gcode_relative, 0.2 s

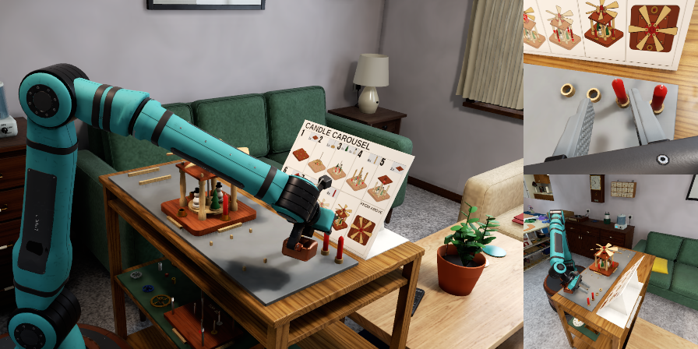R 638 -389 100, 70 29 -65, 37 -93 -1, 38. Base. Camera -205 -1133 675, 61 70 -36, 77 -64 4

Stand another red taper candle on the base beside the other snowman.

G91 G1 X4.3 Y-0.8 Z-4.0 A0.0 B-0.1 C-0.9 S37.7
